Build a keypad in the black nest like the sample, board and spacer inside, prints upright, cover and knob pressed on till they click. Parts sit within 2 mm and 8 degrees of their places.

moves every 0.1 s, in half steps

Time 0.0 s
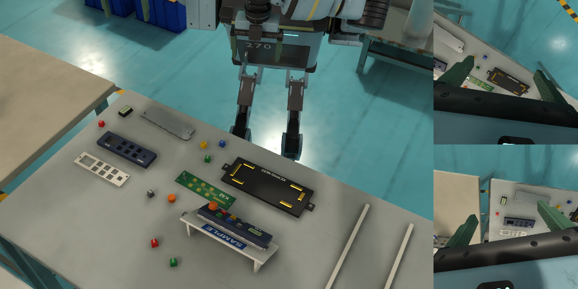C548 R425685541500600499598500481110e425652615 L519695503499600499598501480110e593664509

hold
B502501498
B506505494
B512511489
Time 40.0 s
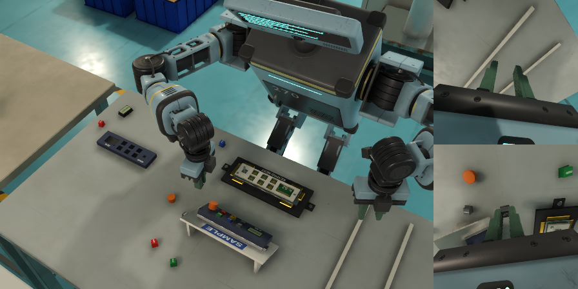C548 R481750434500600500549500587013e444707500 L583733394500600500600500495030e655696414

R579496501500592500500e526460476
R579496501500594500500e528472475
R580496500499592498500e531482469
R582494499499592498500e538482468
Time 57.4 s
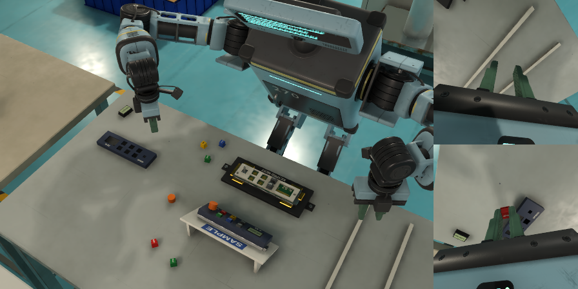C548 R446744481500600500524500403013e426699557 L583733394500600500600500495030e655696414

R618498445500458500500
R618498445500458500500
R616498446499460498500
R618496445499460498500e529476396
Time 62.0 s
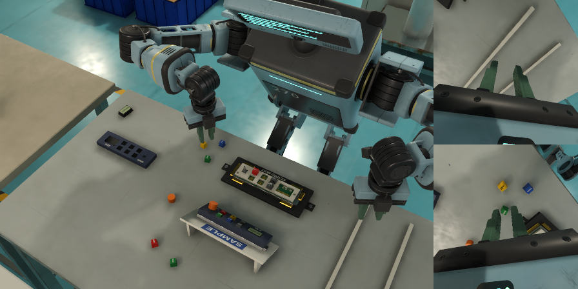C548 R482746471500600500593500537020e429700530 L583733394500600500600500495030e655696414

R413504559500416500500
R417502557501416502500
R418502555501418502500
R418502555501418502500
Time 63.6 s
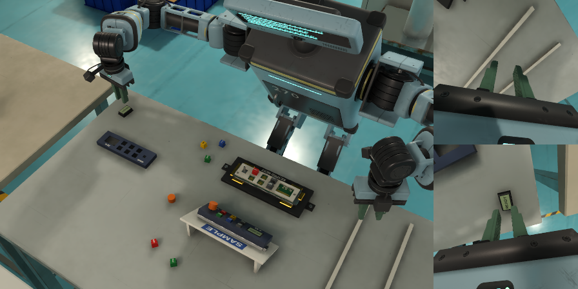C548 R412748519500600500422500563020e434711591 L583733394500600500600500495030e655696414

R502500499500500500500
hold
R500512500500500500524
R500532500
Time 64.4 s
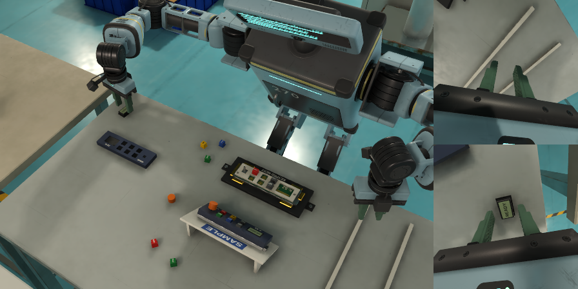C548 R412758519500600500422500563044e435712592 L583733394500600500600500495030e655696414

R500522500
R502510499
hold
R500500500
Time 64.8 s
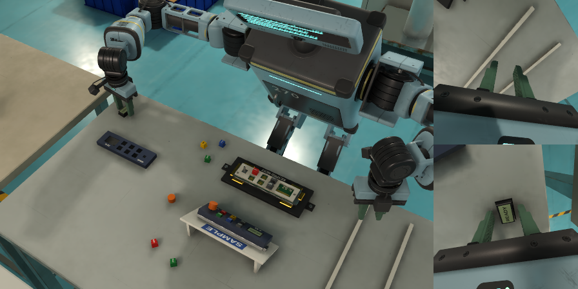C548 R412761519500600500422500563044e435712593 L583733394500600500600500495030e655696414

hold
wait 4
R498500501500500500476
hold
hold
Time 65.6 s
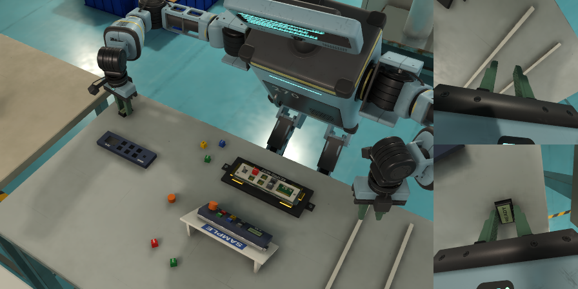C548 R412761519500600500422500563025e435712593 L583733394500600500600500495030e655696414

hold
R504484498500502500500
R507454496500506500493
R527434482500512500500
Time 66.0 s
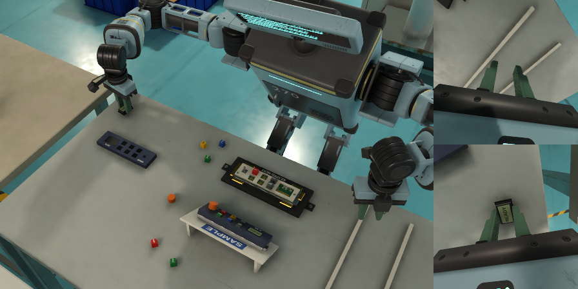C548 R413757519500600500423500564025e435712592 L583733394500600500600500495030e655696414

R557430458500520500504
R586448439500526500500
R601472429500530500500e475488436 Le501500502
R606490425499532498500
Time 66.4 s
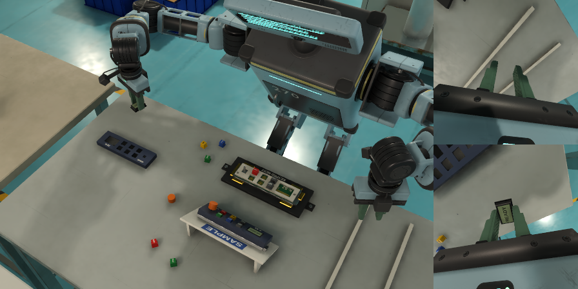C548 R430746507499600500436500577025e430711582 L583733394500600500600500495030e655696414

R607496424499536498500
R610500425501538497500
R607498424500538500500
R607498424500540500500e490480382
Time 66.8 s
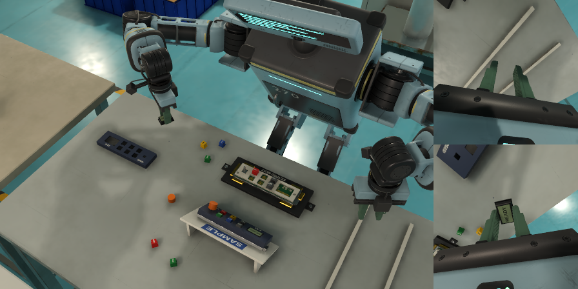C548 R453745491499600500460500592025e425709560 L583733394500600500600500495030e655696414

R607498424499542498500
R608496426499542498500
R608496426499542498500
R607498424500542500500e538478369
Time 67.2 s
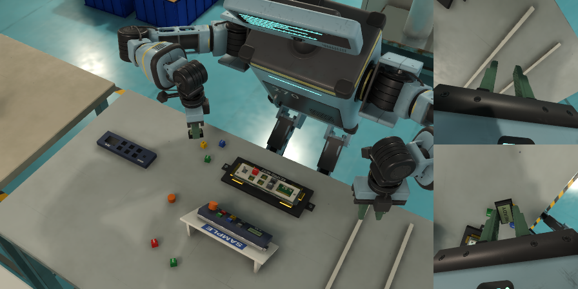C548 R477744474500600500490500599025e428704531 L583733394500600500600500495030e655696414

R607498424500540500500e550474377
R609496423497540499500e562474382
R606498427497540499500e571478391
R607498424498538501500e581480394
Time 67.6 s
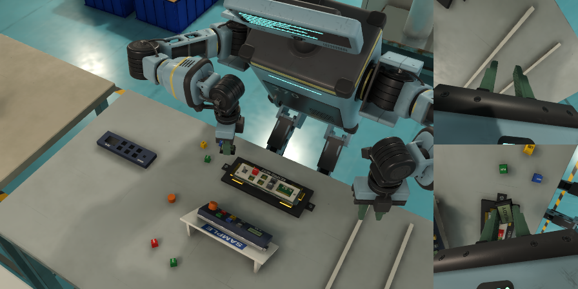C548 R501744457500600500520500598025e442699505 L583733394500600500600500495030e655696414

R607498424500534500500e587482405
R609498423499532498500
R607498424497532499500
R597504431497528499500
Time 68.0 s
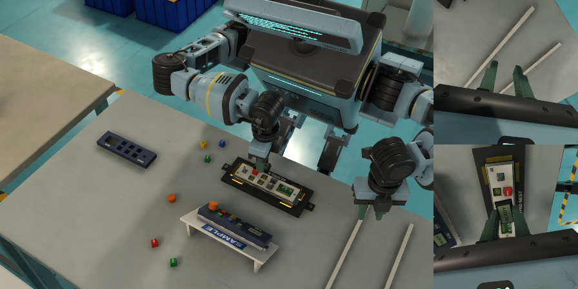C548 R525743441500600500544500590025e463696485 L583733394500600500600500495030e655696414

R582516441499520498500
R555532459499512498500e556508470
R524546481e523518484
R503540496498502501500e499522494
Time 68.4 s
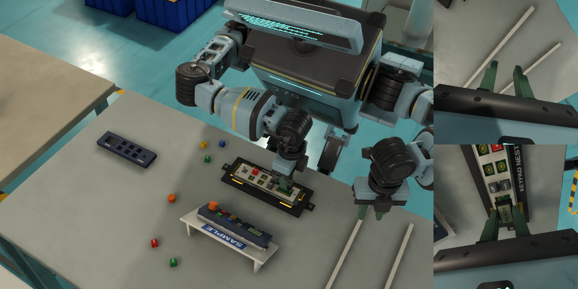C548 R538750432500600500553500585025e476698477 L583733394500600500600500495030e655696414

R496520502e495512498
Re500502500
R499498498
hold
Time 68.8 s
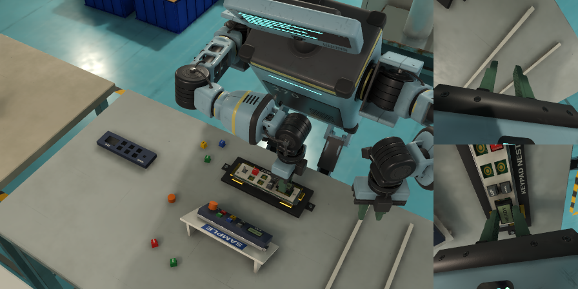C548 R538752432500600500554500584025e475700477 L583733394500600500600500495030e655696414

R499500498
R498502496502500499500
R500506496
R501508497
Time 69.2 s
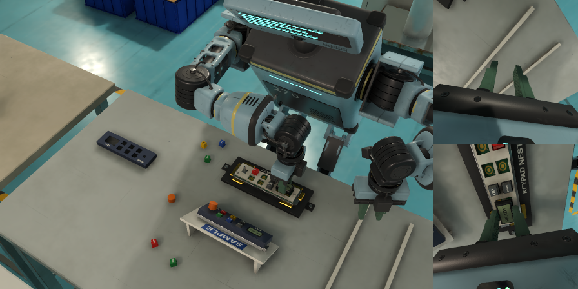C548 R537752431500600500553500584025e476700477 L583733394500600500600500495030e655696414

R500508500
R500508500
R500510500
R500510500
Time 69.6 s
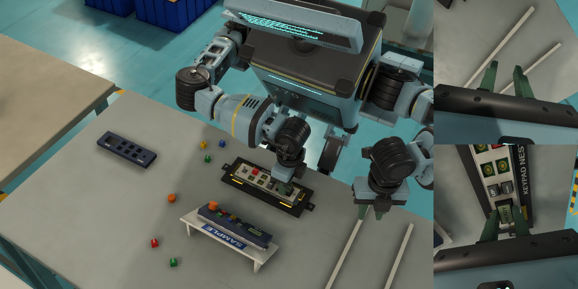C548 R537755431500600500553500584025e476701477 L583733394500600500600500495030e655696414

R500506500
R500502500
hold
hold
R500500500500498500510
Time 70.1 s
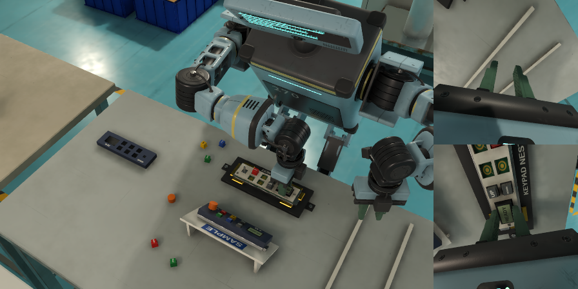C548 R537756431500600500554500584025e475702477 L583733394500600500600500495030e655696414

R500500500500498500508
hold
hold
R500488500
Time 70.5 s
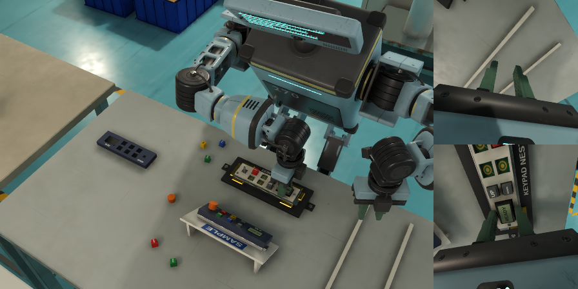C548 R537756431500600500553500585033e475702477 L583733394500600500600500495030e655696414

R497466504
R476460519500502500500
R441472547500506500500e436480537
R415484567500506500500e406484558
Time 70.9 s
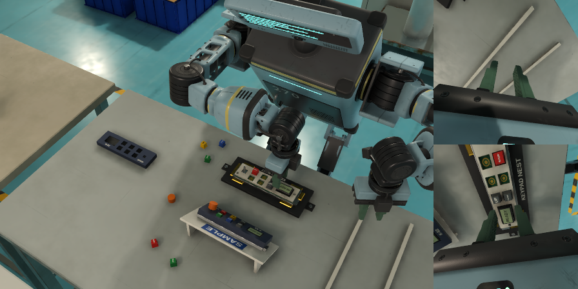C548 R534749434500600500554500584033e469698481 L583733394500600500600500495030e655696414

R404494577500506500500
R402498580502508499500
R403500580502510499500
R401500579502510499500e414506597
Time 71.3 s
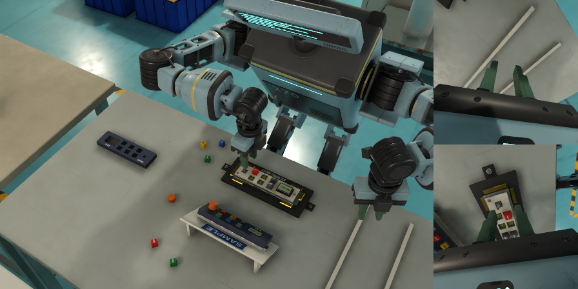C548 R513748451501600500559500581033e447699498 L583733394500600500600500495030e655696414

R401500579503508501500e424502603
R402500580501508502500e429506614
R402500580501508502500e439510620
R412500571502506499500e453512613
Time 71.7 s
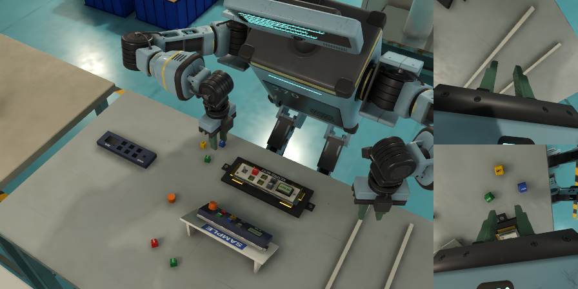C548 R492748468500600499564500577033e432700522 L583733394500600500600500495030e655696414

R430500557502504499500
R455500536
R481502516501502502500
R496500502
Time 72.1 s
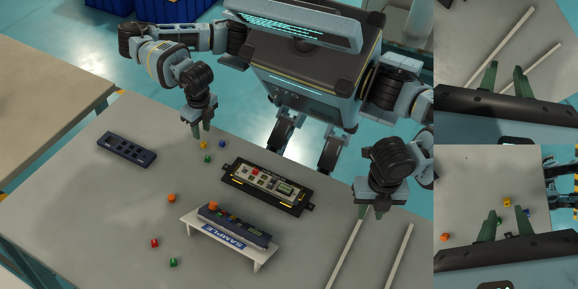C548 R478748479501600500566500575033e427702536 L583733394500600500600500495030e655696414

hold
hold
hold
R503520501500500500497
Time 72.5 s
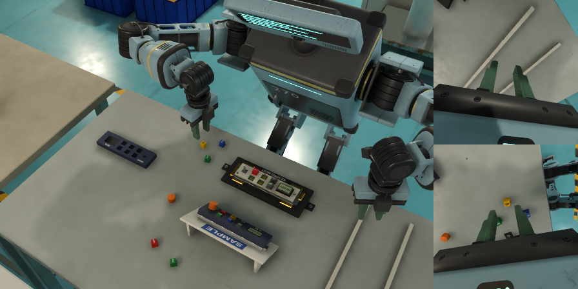C548 R479748479500600500566500575033e427702536 L583733394500600500600500495030e655696414

R506540499
R504546500
R503540501
R503534501
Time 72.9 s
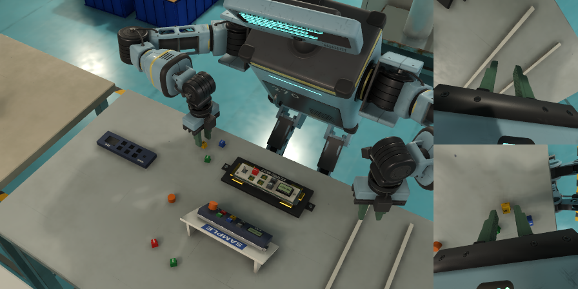C548 R479756479500600500566500575030e427706535 L583733394500600500600500495030e655696414

R503528501
R500516500502498499500
hold
R500500500500500500500
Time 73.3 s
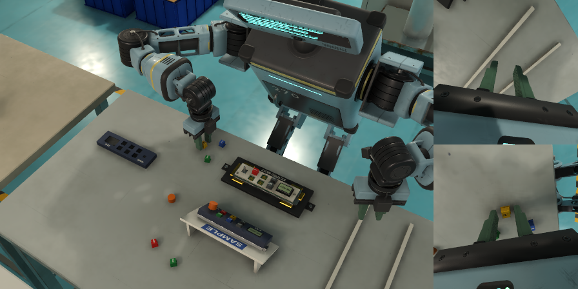C548 R479760479501600501566499575030e427708535 L583733394500600500600500495030e655696414

hold
R500500500500500500479
hold
hold
